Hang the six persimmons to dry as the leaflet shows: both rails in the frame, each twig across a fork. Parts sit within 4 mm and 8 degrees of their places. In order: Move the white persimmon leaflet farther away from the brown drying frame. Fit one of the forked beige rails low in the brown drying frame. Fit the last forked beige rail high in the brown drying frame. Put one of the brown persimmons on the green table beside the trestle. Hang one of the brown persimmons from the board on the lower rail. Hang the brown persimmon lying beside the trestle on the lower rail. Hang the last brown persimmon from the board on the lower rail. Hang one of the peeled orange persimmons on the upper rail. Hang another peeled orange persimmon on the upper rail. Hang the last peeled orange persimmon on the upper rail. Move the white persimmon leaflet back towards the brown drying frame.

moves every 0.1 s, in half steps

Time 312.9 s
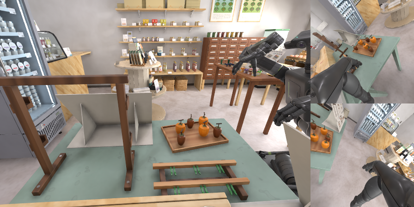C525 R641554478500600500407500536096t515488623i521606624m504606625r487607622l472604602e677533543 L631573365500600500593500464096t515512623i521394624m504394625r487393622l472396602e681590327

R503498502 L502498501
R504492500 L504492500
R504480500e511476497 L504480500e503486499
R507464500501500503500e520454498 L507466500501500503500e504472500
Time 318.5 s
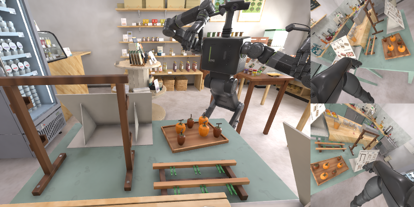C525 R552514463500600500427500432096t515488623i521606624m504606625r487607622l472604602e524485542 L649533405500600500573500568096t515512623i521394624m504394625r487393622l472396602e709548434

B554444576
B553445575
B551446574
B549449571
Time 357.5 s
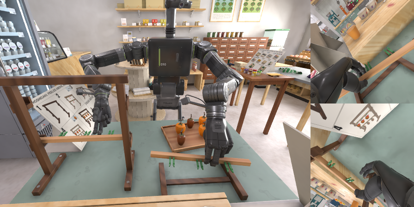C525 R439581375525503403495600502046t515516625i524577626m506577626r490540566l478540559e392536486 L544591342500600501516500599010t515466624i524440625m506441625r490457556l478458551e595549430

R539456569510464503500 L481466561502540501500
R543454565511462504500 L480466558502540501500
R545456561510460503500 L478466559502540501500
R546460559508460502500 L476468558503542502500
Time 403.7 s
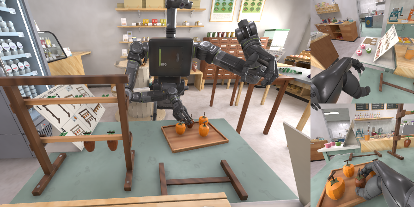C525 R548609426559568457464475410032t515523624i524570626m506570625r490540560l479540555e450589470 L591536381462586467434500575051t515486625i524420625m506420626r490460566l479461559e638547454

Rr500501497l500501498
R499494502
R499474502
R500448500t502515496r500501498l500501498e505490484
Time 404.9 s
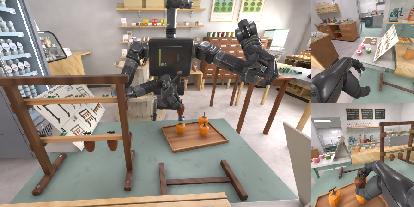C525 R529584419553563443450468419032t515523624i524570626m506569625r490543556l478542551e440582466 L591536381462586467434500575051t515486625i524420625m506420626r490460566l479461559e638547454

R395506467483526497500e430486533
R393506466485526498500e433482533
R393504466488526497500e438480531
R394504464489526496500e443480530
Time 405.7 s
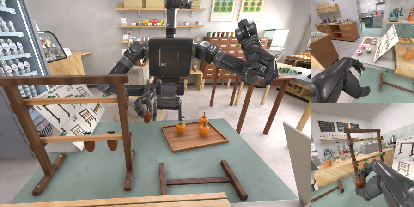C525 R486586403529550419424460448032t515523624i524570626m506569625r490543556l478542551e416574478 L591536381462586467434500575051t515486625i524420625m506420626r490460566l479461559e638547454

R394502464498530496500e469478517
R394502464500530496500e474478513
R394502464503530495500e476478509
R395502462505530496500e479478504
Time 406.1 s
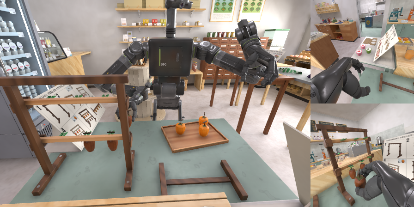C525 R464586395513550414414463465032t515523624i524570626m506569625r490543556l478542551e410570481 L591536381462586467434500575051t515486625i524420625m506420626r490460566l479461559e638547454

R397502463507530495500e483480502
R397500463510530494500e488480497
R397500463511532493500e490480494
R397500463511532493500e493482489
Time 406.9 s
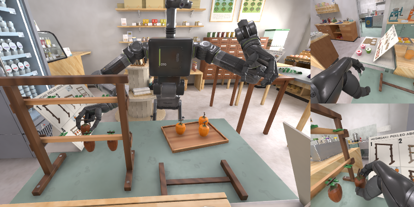C525 R421588378483562423404473499032t515523624i524570626m506569625r490543556l478542551e406562478 L591536381462586467434500575051t515486625i524420625m506420626r490460566l479461559e638547454

R436500447506520497500e521496459
R468500444505510499500
R490500462503504499500
hold
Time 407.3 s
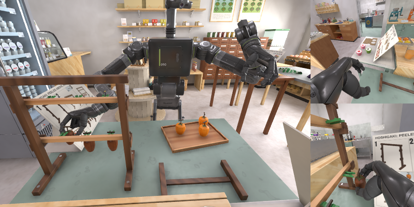C525 R411589368477566428403475508032t516523624i524570626m506569625r490543556l478542551e411562470 L591536380462586467434500575051t515486625i524420625m506420626r490460566l479461559e638547454

hold
hold
hold
hold
hold
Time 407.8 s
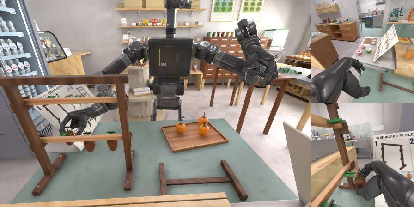C525 R412589368477566428403475508032t516523624i524570626m506569625r490543556l478542551e411562470 L591536381462586467434500575051t515486625i524420625m506420626r490460566l479461559e638547454

R502496501
R502496501
hold
hold
R501496494497508501500
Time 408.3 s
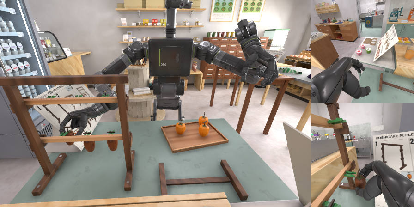C525 R412589368477565428404475508032t516523624i524570626m506569625r490543556l478542551e411562470 L591536381462586467434500575051t515486625i524420625m506420626r490460566l479461559e638547454

R504494486496514500500
R504494477497512498500
R503496471t503514497i499492498m500494499
R501500470
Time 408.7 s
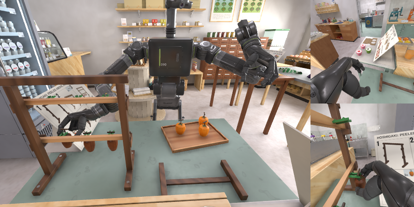C525 R412589363473564429404476515032t516523624i524570626m506569625r490543556l478542551e416563465 L591536381462586467434500575051t515486625i524420625m506420626r490460566l479461559e638547454

R502502473
R500508484
R501514494
R500512500t500515497
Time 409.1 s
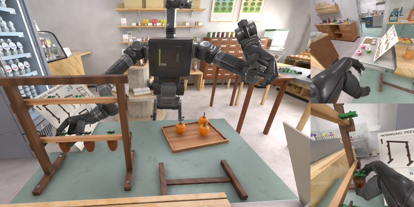C525 R412591359473564429404476515032t517522624i524570625m507569626r490543556l478542551e419563462 L591536381462586467434500575051t515486625i524420625m506420626r490460566l479461559e638547454

hold
hold
hold
R501498503499500502500t500507499i499496499m500497499
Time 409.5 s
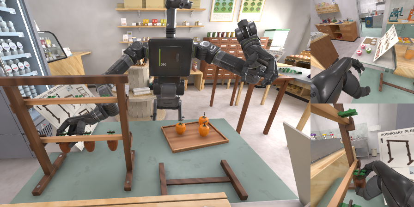C525 R412591359473564428404476515032t517523624i524570625m507569626r490543556l478542551e420564462 L591536381462586467434500575051t515486625i524420625m506420626r490460566l479461559e638547454

R501498503497500501500t500499500i500499500m500499500
Ri500501500m500501500
Rt500499500i500501500m500502500
Rt500499500i500502500m500502500
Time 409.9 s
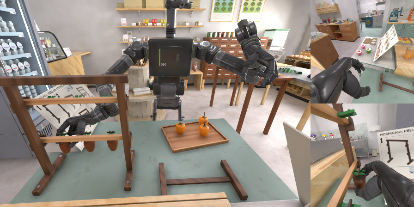C525 R412591359473563428404476515037t517520625i524572626m507571626r490543556l478542551e419564462 L591536381462586467434500575051t515486625i524420625m506420626r490460566l479461559e638547454

Rt500498500i500502500m500503500
Rt499492499i500508499m500510499r500500503l501498502
R501494505502500501500t499487500i500512500m500514500r500499504l500499503
R508478523t499489500i500511500m500512500r500498507l501498505e484490507
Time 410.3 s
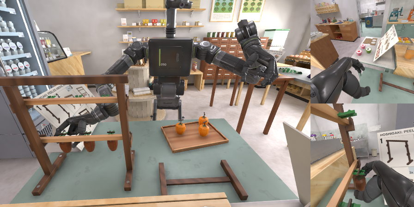C525 R413591360472564428404475515057t516511624i524583626m507583626r490542559l478541554e419564462 L591536381462586467434500575051t515486625i524420625m506420626r490460566l479461559e638547454

R515462541t499494500m500506500l500499504
R528456556498498499500r500501503
R542464559496494500500r500500502l500500502
R564480560493484500500r500500502
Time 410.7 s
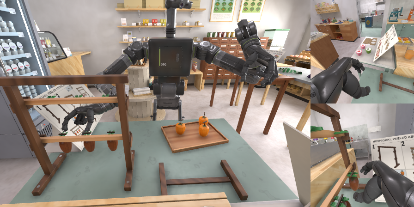C525 R419583370474562426404476513064t515507624i524586626m507587626r490541564l478540558e414563467 L591536381462586467434500575051t515486625i524420625m506420626r490460566l479461559e638547454

R585500561489476503500l501500502e484514535
R598514559485472503500r500500502e492520534
R601518556483472502500r500499501e499524530
R604520556486470501500l500499501e504528525
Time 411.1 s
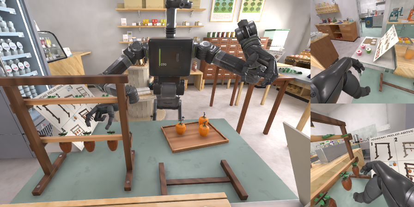C525 R439586382488555417403474497064t515507624i524586626m507587626r490540566l479540559e412567474 L591536381462586467434500575051t515486625i524420625m506420626r490460566l479461559e638547454

R602520555486470501500e509526521
R602520555488470500500e512526519
R603520553489470498500e515526513
R602518552495472497500e517526510
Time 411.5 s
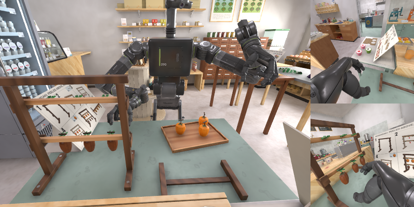C525 R461590392506548413406474479064t515507624i524586626m507587626r490540566l478539560e414572478 L591536381462586467434500575051t515486625i524420625m506420626r490460566l479461559e638547454

R599518553499472495500e521526508
R600516551501472494500e522524506
R600518551504470493500e525524505
R602516552508470491500e528524500
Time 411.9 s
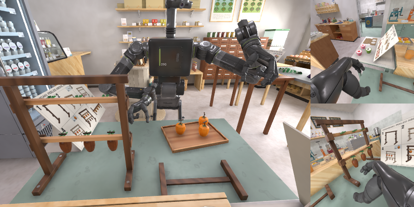C525 R482593403525549417411478460064t515507624i524586626m507587626r490540566l478539560e419577479 L591536381462586467434500575051t515486625i524420625m506420626r490460566l479461559e638547454

R600518551509472492500e531524499
R599516548512472491500e534524497
R599516548515472490500e537524496
R600518551518470489500e538524494
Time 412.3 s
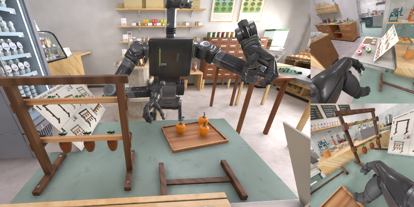C525 R503597414544554428419488442064t515507624i524586626m507587626r490540566l478539560e426582478 L591536381462586467434500575051t515486625i524420625m506420626r490460566l479461559e638547454

R597516547518472489500e539522493
R584514542515474490500e537518492
R569510533511480493500e532514493
R539506520506488497500
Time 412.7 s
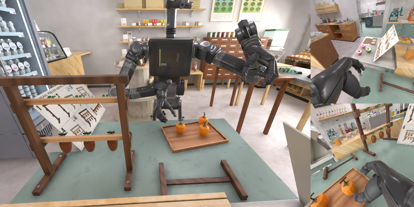C525 R520600422557557441429499429064t515507624i524586626m507587626r490540566l478539560e433586477 L591536381462586467434500575051t515486625i524420625m506420626r490460566l479461559e638547454

hold
R499500502
hold
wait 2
R497498501
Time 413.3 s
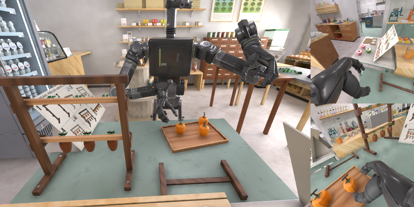C525 R521601422558558442430499429064t515507624i524586626m507587626r490540566l478539560e435587477 L591536381462586467434500575051t515486625i524420625m506420626r490460566l479461559e638547454

hold
R496498500
hold
R497498501
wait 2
R515514483501498498500
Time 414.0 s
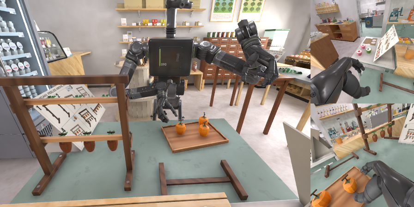C525 R521601422558558442430499429064t515507624i524586626m507587626r490540566l478539560e434586477 L591536381462586467434500575051t515486625i524420625m506420626r490460566l479461559e638547454

R532530465
R541536457501498498500
R538536462e537506480
R530530469
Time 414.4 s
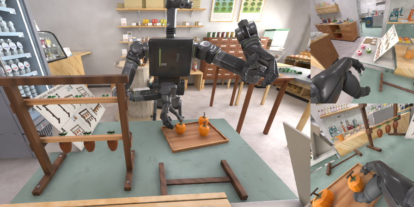C525 R528607415559557443431500428064t515507624i524586626m507587626r490540566l478539560e441588474 L591536381462586467434500575051t515486625i524420625m506420626r490460566l479461559e638547454

R523524476
R511512488
hold
R499498502
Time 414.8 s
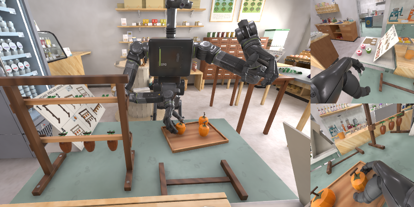C525 R531611411559557444431500428064t515507624i524586626m507587626r490540566l478539560e444588473 L591536381462586467434500575051t515486625i524420625m506420626r490460566l479461559e638547454

hold
hold
Rt500506500i500495500m500494500
Rt500512500i500489500m500489500
Rt500512500i500488500m500488500
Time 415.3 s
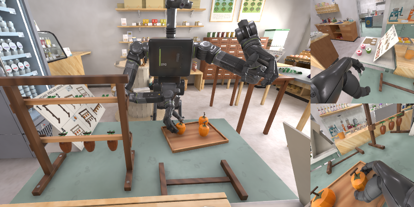C525 R531611412559558444431500428050t515514624i524579626m507579626r490540566l478539560e444588473 L591536381462586467434500575051t515486625i524420625m506420626r490460566l479461559e638547454

Rt500511500i500488500m500488500
Rt500501500i499499500m500499499
Rt501508499i499498499m500498498r500501499l501501498
Rt501514498i499496499m499497498r500500497
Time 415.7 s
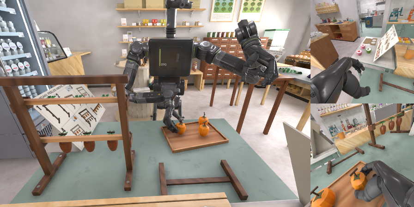C525 R531611412559558444431500428047t515515624i524577626m507577625r490540565l479539559e444588473 L591536381462586467434500575051t515486625i524420625m506420626r490460566l479461559e638547454

Rt501515498i499494499m499495499l501501497
Rt501515498i499491499m500492499r500500497
Rr500500497l501500498
Rr500500497l500500498
Rr500500497l500500498
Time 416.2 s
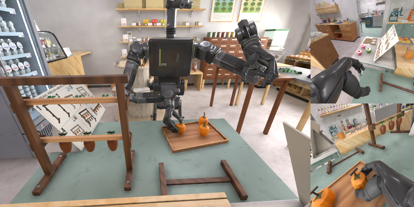C525 R531611412559558444431500428044t515517624i524576626m507575625r490540561l479540555e444588473 L591536381462586467434500575051t515486625i524420625m506420626r490460566l479461559e638547454

hold
R499494502t501515498r500501497l500501498
R499472502
R494448499e497488485
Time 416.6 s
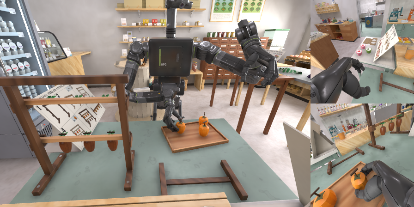C525 R531608412559558444431500428044t515517624i523576626m507575626r490541558l478541553e444588472 L591536381462586467434500575051t515486625i524420625m506420626r490460566l479461559e638547454

R474426489504502500500r500501498l500501498e485478475
R449418477512506500500e470468471
R424422467516508500500e455464474
R409430461519510499500r500502499e446458478
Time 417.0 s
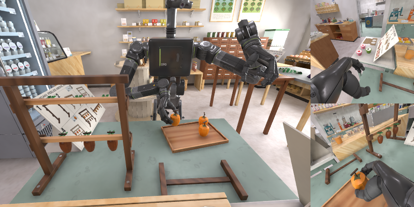C525 R520593407557562446428506431044t515517625i523576626m507575626r490542556l478542551e439583467 L591536381462586467434500575051t515486625i524420625m506420626r490460566l479461559e638547454

R402436457518510501500e444454481
R402436457518510501500e445450484
R406438459513510501500e447452488
R403438460509512501500e448454493
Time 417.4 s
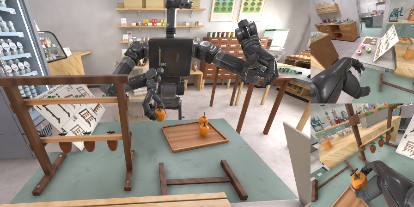C525 R501581398553568450423513437043t515517625i523576626m507575626r490543556l478542551e428573464 L591536381462586467434500575051t515486625i524420625m506420626r490460566l479461559e638547454

R403440460502512501500e448456502
R402440462497514501500e449458508
R404440463492514502500e451460513
R404440463486516501500e451464520
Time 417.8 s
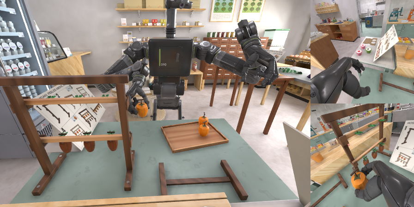C525 R481569389547567443418511444043t515517625i523576626m507575626r490543556l478542551e417565465 L591536381462586467434500575051t515486625i524420625m506420626r490460566l479461559e638547454

R404440463480516502500
R404442463477516503500
R406444462476514505500
R414448457477514503500
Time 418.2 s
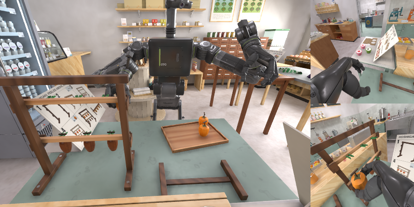C525 R462558380539559429412502452043t515517625i523576626m507575626r490543556l478542551e409559471 L591536381462586467434500575051t515486625i524420625m506420626r490460566l479461559e638547454

R438464448483510502500e487484502
R467480441488506500500e505490484
R488492461
R499494486
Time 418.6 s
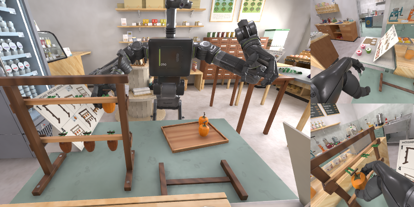C525 R456554370536554424410498456043t515517625i523576626m507575626r490543556l478542551e408557470 L591536380462586467434500575051t515486625i524420625m506420626r490460566l479461559e638547454

hold
hold
hold
hold
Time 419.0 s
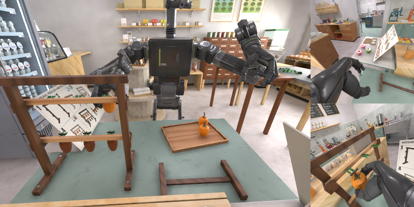C525 R456554371536554424410498456043t515517625i523576626m507575626r490543556l478542551e408557469 L591536381462586467434500575051t515486625i524420625m506420626r490460566l479461559e638547454

hold
R501498503
hold
R501498503
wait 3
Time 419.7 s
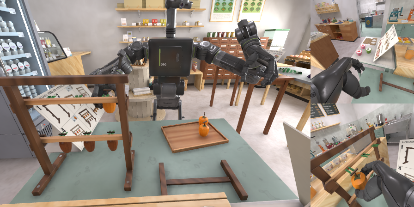C525 R456554370536554424410498456043t515517625i523576626m507575626r490543556l478542551e408557469 L591536381462586467434500575051t515486625i524420625m506420626r490460566l479461559e638547454

R499496490502502501500
R499496478
R500496472
R502498473
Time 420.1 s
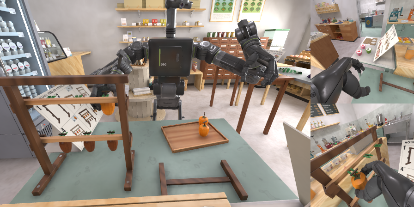C525 R456554366536555424410498457043t515517625i523576626m507575626r490543556l478542551e410557467 L591536381462586467434500575051t515486625i524420625m506420626r490460566l479461559e638547454

R501500475
R500502479
R500508488
R500512496
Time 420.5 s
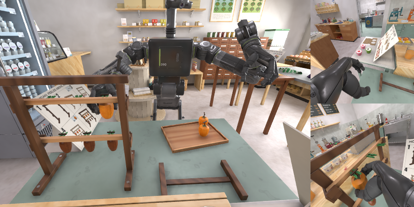C525 R456556362536555424410498456043t515517625i523576626m507575626r490543556l478542551e413557464 L591536381462586467434500575051t515486625i524420625m506420626r490460566l479461559e638547454

R499510502
hold
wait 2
Rt500511498i500495499m499495499
R499500502498500499500t500504500i500498500m500498500
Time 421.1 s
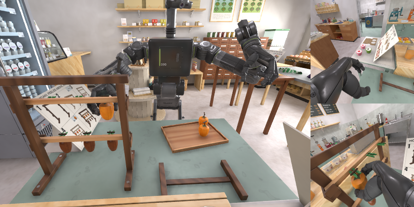C525 R456556362536555424410498457044t515517625i524576626m507575626r490543556l478542551e413558465 L591536381462586467434500575051t515486625i524420625m506420626r490460566l479461559e638547454

Rt500499500i500501500m500501500
R499500502t500499500i500501500m500501500
Rt500499500i500502500m500502500
Rt500498500i500502500m500502500
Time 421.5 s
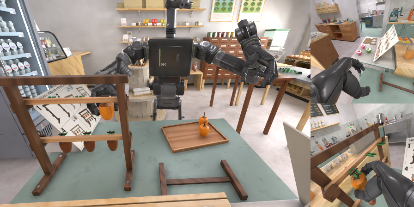C525 R456557362536554424410498457048t516515625i524578626m507577626r490543556l478542551e413558465 L591536381462586467434500575051t515486625i524420625m506420626r490460566l479461559e638547454

R499498502502500501500t500495500i499505500m500506500r500499501l500499501
R498494508t499491500i500508500m500509500r500499502
R490480524t500494500r500498506l501498505
R483468546499500502500r500499504l501499503e470482524
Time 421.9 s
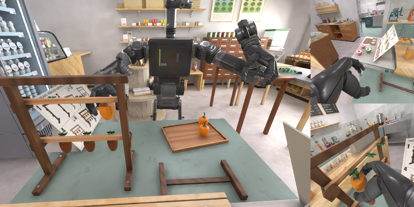C525 R456556363535555424410498457063t515507625i524586626m507585626r490542558l478540553e412558466 L591536381462586467434500575051t515486625i524420625m506420626r490460566l479461559e638547454

R492464562492498502500r500497504l501499506e463484536
R511472569485496503500r500499505
R549496563474492506500
R582518554466488506500l500500502
